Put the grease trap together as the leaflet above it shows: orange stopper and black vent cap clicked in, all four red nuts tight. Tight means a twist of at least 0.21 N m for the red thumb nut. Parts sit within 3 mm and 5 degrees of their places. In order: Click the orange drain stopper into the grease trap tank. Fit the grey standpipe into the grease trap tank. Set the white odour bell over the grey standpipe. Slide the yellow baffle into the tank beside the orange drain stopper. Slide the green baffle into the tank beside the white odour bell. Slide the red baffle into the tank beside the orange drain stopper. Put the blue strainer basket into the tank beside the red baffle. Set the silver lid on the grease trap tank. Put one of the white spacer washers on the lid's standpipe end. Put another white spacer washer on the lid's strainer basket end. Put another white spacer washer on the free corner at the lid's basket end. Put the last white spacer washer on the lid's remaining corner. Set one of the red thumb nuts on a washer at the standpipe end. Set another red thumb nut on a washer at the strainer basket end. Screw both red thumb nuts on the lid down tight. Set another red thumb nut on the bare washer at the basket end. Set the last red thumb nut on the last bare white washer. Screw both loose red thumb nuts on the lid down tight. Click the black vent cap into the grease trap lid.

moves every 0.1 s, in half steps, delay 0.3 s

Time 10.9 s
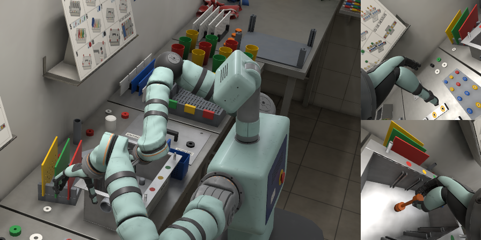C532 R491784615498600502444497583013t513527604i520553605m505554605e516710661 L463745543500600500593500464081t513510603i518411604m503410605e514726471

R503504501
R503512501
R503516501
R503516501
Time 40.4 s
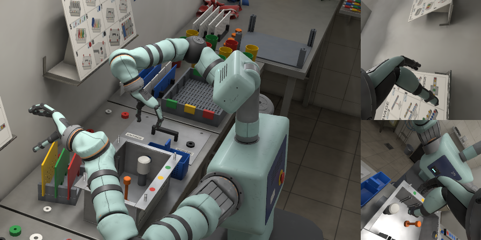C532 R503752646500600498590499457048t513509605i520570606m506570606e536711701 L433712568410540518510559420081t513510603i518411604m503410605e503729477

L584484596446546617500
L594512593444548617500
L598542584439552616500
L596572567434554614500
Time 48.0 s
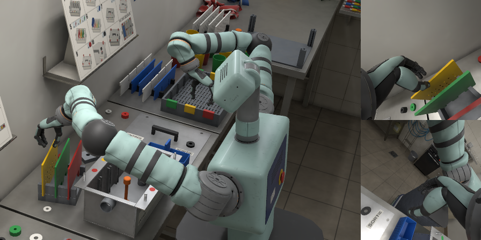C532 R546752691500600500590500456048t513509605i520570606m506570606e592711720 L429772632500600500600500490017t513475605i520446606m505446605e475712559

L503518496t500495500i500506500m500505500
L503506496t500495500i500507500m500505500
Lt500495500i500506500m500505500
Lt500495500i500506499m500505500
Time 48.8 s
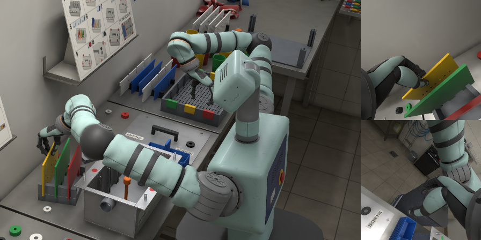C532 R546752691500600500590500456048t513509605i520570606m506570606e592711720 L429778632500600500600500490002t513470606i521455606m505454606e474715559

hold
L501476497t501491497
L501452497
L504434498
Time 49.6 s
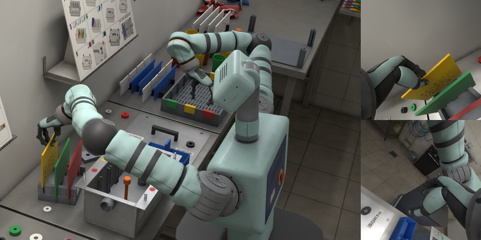C532 R546752691500600500590500456048t513509605i520570606m506570606e592711720 L429765632500600500600500490001t513468605i520456606m506454605e476708558

L509428495500496500500
L530450493501486502500
L558468490499472503500
L589482485498458501500e527464513
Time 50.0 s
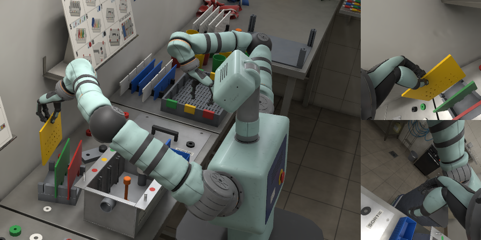C532 R546752691500600500590500456048t513509605i520570606m506570606e592711720 L429746632500600500600500491001t513468605i520456606m506454605e479701558

L615494482498446501500
L624504482499440503500
L626510481498438501500
L626514481498438501500
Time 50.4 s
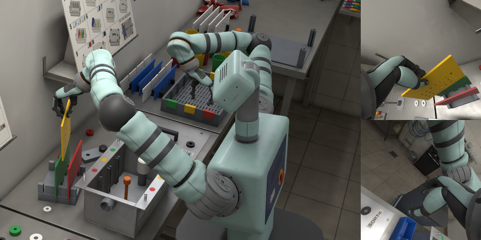C532 R546752691500600500590500456048t513509605i520570606m506570606e592711720 L444741630499600500599501516001t513468605i520456606m506454605e485692559

L623516480498440501500
L619514481497442499500
L608510482497448499500e521502539
L579510488497462499500
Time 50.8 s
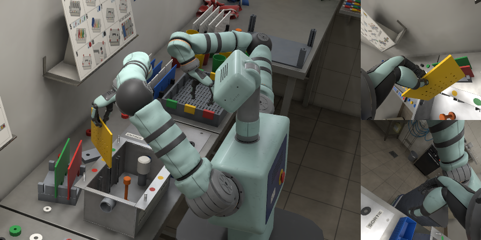C532 R546752691500600500590500456048t513509605i520570606m506570606e592711720 L472744626497600499581503558001t513468605i520456606m506454605e494685566

L547510491499476498500
L524508494499486498500
L512502496
hold
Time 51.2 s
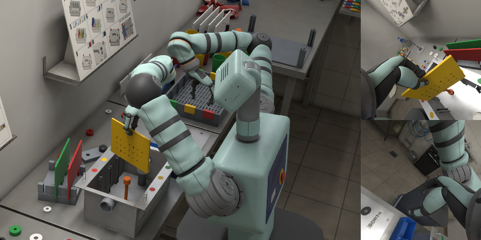C532 R546752691500600500590500456048t513509605i520570606m506570606e592711720 L493747623497600497556504583001t513468605i520456606m506454605e499684574

L503498496
L503498496
hold
hold
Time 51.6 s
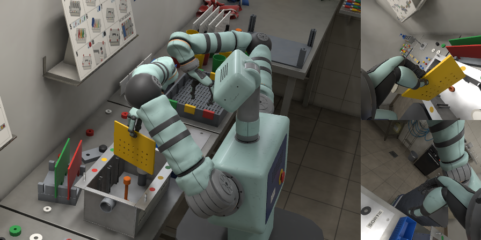C532 R546752691500600500590500456048t513509605i520570606m506570606e592711720 L494747623498600496554505584001t513468605i520456606m506454605e499684575

L503506496501490502500
L503516496500482504500
L503520496499488503500
L503518496501494502500
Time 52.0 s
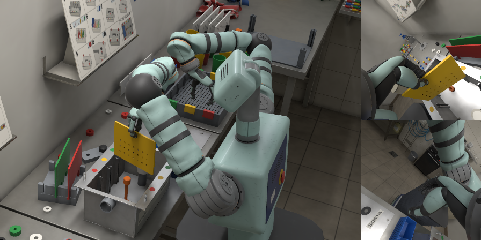C532 R546752691500600500590500456048t513509605i520570606m506570606e592711720 L494748623497600496553505585001t513468605i520456606m506454605e499685575

L503514496500488500500
L501508497500478500500t503491497
L501504497500474500500
L501504497500476500500
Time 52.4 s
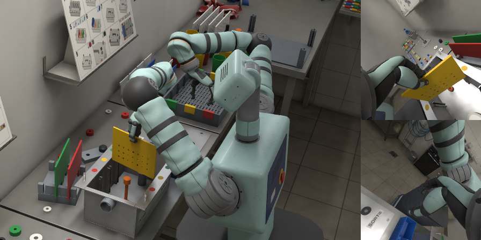C532 R546752691500600500590500456048t513509605i520570606m506570606e592711720 L494753623496600495543506590001t513468605i520456606m506454605e497689577

L503502496500486500500
hold
hold
L501502497
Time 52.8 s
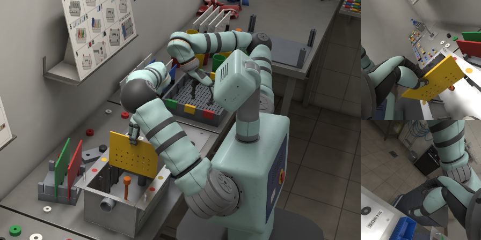C532 R546752691500600500590500456048t513509605i520570606m506570606e592711720 L494754623497600495528506596001t513468605i520456606m506454605e496691579

L501510497501502502500
L501514497
L501512497
L503512496
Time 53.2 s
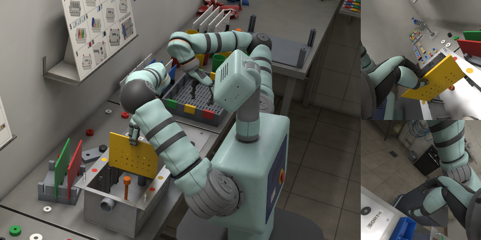C532 R546752691500600500590500456048t513509605i520570606m506570606e592711720 L494756623497600495528506596001t513468605i520456606m506454605e495692579

L503510496
L502504495
hold
L501498497
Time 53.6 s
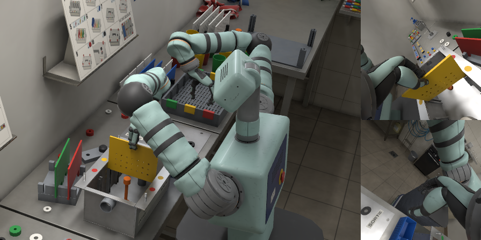C532 R546752691500600500590500456048t513509605i520570606m506570606e592711720 L494759623496600495529506596001t513468605i520456606m506454605e494694580

hold
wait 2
L503512496
L503528496
L501534497
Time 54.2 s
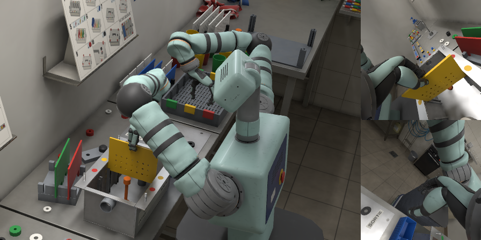C532 R546752691500600500590500456048t513509605i520570606m506570606e592711720 L494759623496600495529506596001t513468605i520456606m506454605e493694580

L501538497
L501540497
L501538497e484538508
L503538496
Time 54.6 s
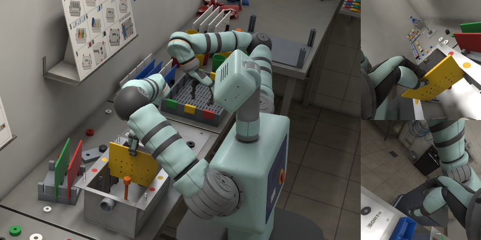C532 R546752691500600500590500456048t513509605i520570606m506570606e592711720 L494766623496600495529506596001t513468605i520456606m506454605e491700581

L503540496
L501538497
L501536497t501493498i499504498
L501526497t500498499i500501499m500501499
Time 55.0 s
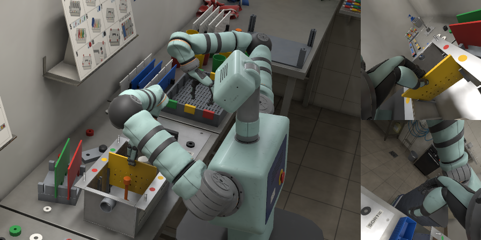C532 R546752691500600500590500456048t513509605i520570606m506570606e592711720 L494776623496600495529506596001t513468605i520456606m506454605e488708583

L503514496t500501500i500499500m500499500
L503504496t500501500i500499500m500498500
Lt500502500i500498500m500498500
L501498497t500502500i500497500m500497500
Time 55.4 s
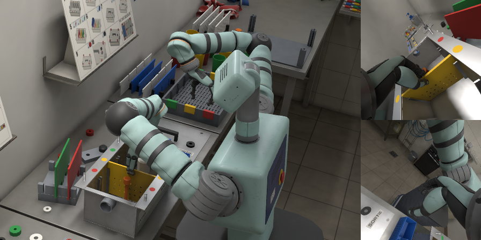C532 R546752691500600500590500456048t513509605i520570606m506570606e592711720 L494783623496600495528506596002t513469605i520455606m506454605e486712584

Lt500506500i499493500m500495500
Li499492500m500494500
Lt500503500
Li500497500
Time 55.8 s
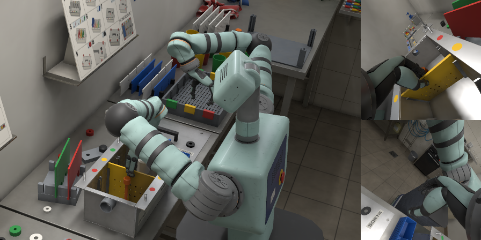C532 R546752691500600500590500456048t513509605i520570606m506570606e592711720 L494784623496600495528506596006t513471605i520453606m506452605e486712584

L501486497i501498500
L503466496
L498456496500504500500
L487456498500510500500
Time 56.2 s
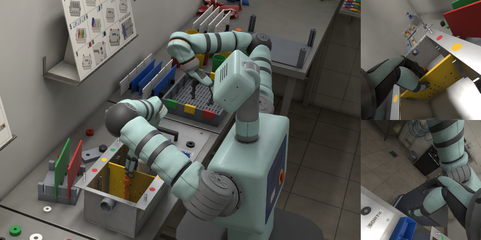C532 R546752691500600500590500456048t513509605i520570606m506570606e592711720 L494783623496600495529506596016t513475605i519447606m506446605e486712584

L467462502500524500500
L440470507502544499500
L421474508502556499500
L413476507502562499500
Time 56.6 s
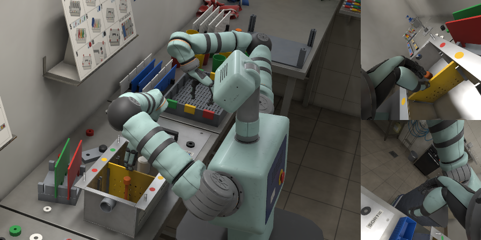C532 R546752691500600500590500456048t513509605i520570606m506570606e592711720 L492775623496600495534506594017t513475605i520446606m506446605e489704581

L412480508502564499500e479494459
L410482509502566499500e473500453
L410484509501566497500
L412486508501564497500
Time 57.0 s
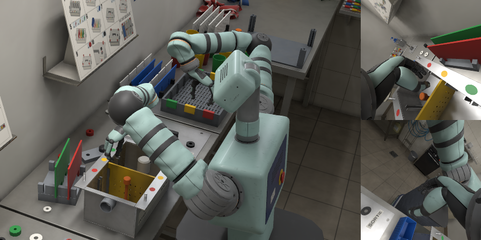C532 R546752691500600500590500456048t513509605i520570606m506570606e592711720 L474770626497600498571504571017t513475605i520446606m506446605e487699574

L413488510504564498500
L413490510502564499500
L425496508502554499500
L446506504502540499500
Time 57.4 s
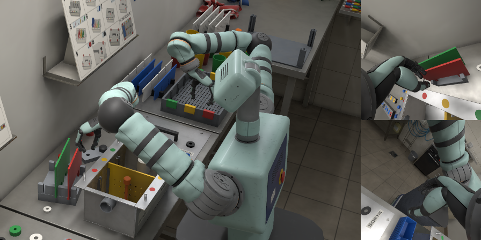C532 R546752691500600500590500456048t513509605i520570606m506570606e592711720 L454767628499600499596502529017t513475605i520446606m506446605e481700563

L469508501503524501500
L489502501503510501500
hold
L503498496500500500500
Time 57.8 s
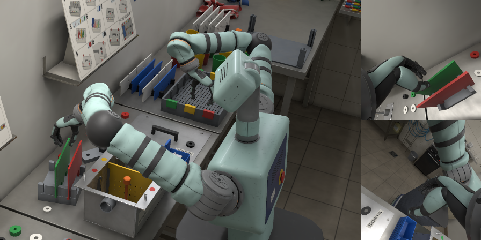C532 R546752691500600500590500456048t513509605i520570606m506570606e592711720 L440767630500600499600500493017t513475605i520446606m506446605e477705556

hold
hold
hold
L501512497
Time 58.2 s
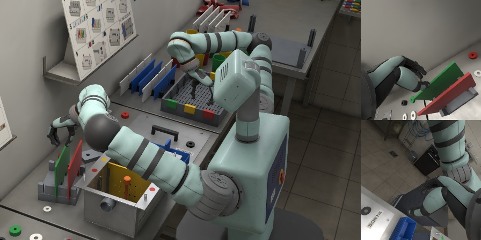C532 R546752691500600500590500456048t513509605i520570606m506570606e592711720 L439768631500600500600500490017t513475605i520446606m506446605e476705556

L504528498
L504530498
L502526499t500496500i500504500m499503500
L501526497t500494500i500506500m499505500
L503522496i500507500m500505500
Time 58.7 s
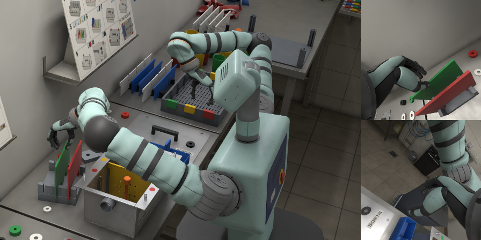C532 R546752691500600500590500456048t513509605i520570606m506570606e592711720 L439771631500600500600500490017t513475605i520446606m506446605e476707557

L503510496t500495500i500507500m500505500
L501502497t500495500i500507500m500505500
L501498497t500495500i499506499m500505500
Lt500500499i499502499m500505500
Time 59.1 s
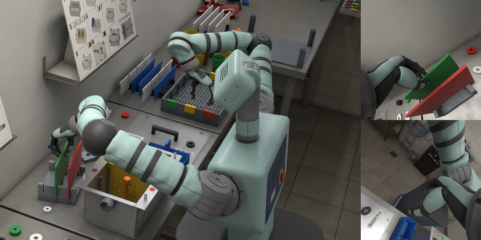C532 R546752691500600500590500456048t513509605i520570606m506570606e592711720 L439778631500600500600500490007t513470605i521451606m505450605e475710557

Lt500495498i499505498m500501499
Lt501490496i499506498m500502498
Lt501488496
Li498506498m500503498
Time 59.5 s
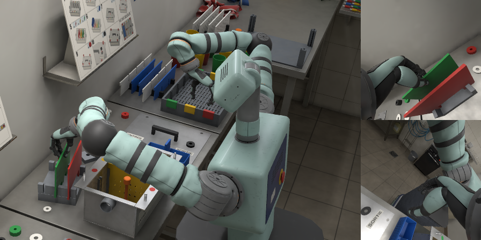C532 R546752691500600500590500456048t513509605i520570606m506570606e592711720 L439778631500600500600500490002t513470605i520455606m506455606e475710558

L501494497
L501476497t501490497
L503456496
L503438496
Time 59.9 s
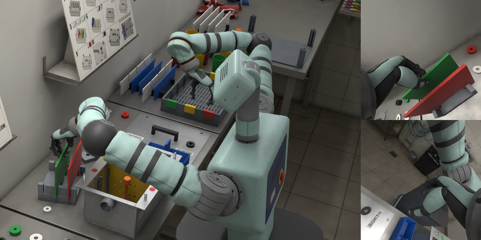C532 R546752691500600500590500456048t513509605i520570606m506570606e592711720 L439778631500600500600500490001t513468605i521455606m506454605e475710558

L504424498
L502406499
L501394497
L501404497
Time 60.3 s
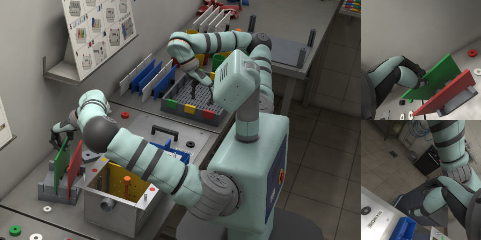C532 R546752691500600500590500456048t513509605i520570606m506570606e592711720 L439770631500600500600500490001t513468605i521455606m506454605e476706556

L505422497500498500500
L524444499500488500500
L547464503500476500500
L578480506499460503500e530474541
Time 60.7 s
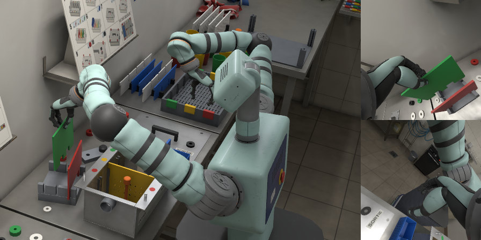C532 R546752691500600500590500456048t513509605i520570606m506570606e592711720 L439747631500600500600500491001t513468605i521455606m506454605e482695555

L604492509499446503500
L617502511499440503500
L620508509499438503500
L620514509498438501500
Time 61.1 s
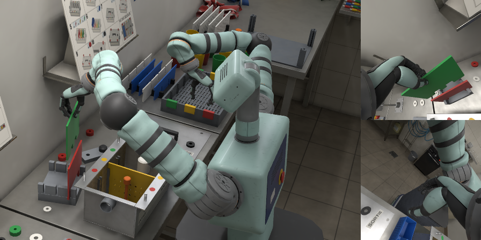C532 R546752691500600500590500456048t513509605i520570606m506570606e592711720 L452741632499600500599501514001t512468605i521455606m506454605e489688563

L620516509498438501500
L613514508498440501500
L601512508497446499500
L573510505499462498500
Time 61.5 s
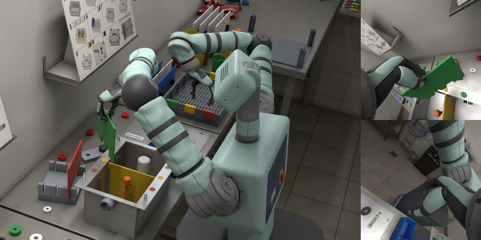C532 R546752691500600500590500456048t513509605i520570606m506570606e592711720 L478744635497600498582503558001t512468605i521455606m506454605e501684578

L544510502500478500500
L521506498500488500500
L510502497
L505498497499498498500
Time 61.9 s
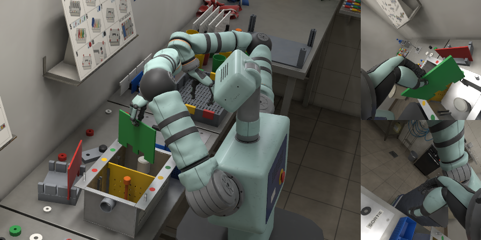C532 R546752691500600500590500456048t513509605i520570606m506570606e592711720 L496746637497600497559505581001t512468605i521455606m506454605e508686586

hold
hold
hold
hold
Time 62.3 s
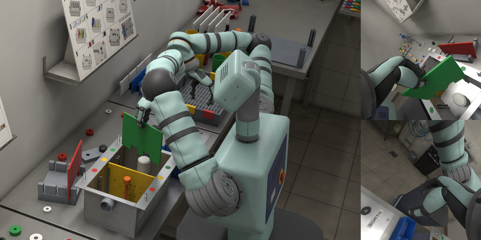C532 R546752691500600500590500456048t513509605i520570606m506570606e592711720 L499747637498600496554505584001t512468605i521455606m506454605e509686587

hold
Le485514501
L503498496t503490497m499505498
L501500497503498501500e485514501
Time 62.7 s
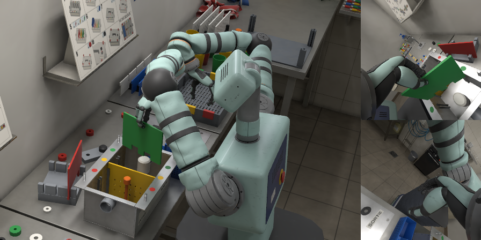C532 R546752691500600500590500456048t513509605i520570606m506570606e592711720 L499747637498600496554505584001t512468605i521455606m506454605e509686587

L503504496503492501500
L503508496504488503500
L504508498505488502500
L504510498504490500500
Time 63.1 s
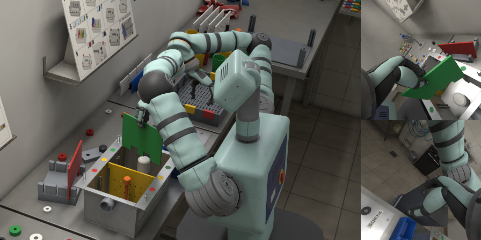C532 R546752691500600500590500456048t513509605i520570606m506570606e592711720 L499748637497600497553504585001t513468605i521455606m506454605e505689587

L501514497
L501516497500494500500
L503510496500484500500
L503506496501476502500
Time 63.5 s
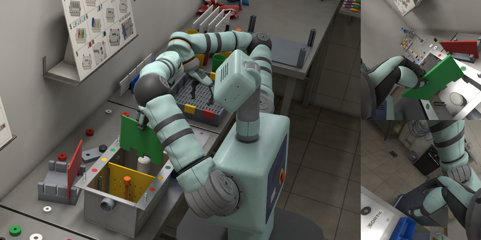C532 R546752691500600500590500456048t513509605i520570606m506570606e592711720 L500751637497600499546502589001t513468605i521455606m505454605e503692588

L501506497501474502500e492522511
L501504497500478500500
L501500497500488500500
L503498496500496500500
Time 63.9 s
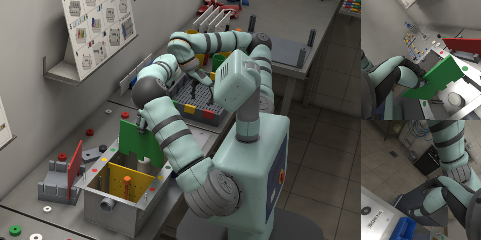C532 R546752691500600500590500456048t513509605i520570606m506570606e592711720 L500754637496600499533502594001t513468605i521455606m505454605e501696590

hold
L503496496
L500498496500502500500
L502506495498504501500
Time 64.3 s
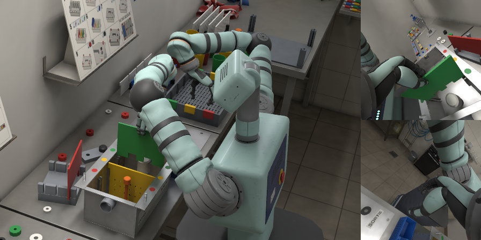C532 R546752691500600500590500456048t513509605i520570606m506570606e592711720 L500754637497600498525503597001t513468605i521455606m505454605e501697590

L502510495499506503500
L503512496
L503512496500502500500
L503512496
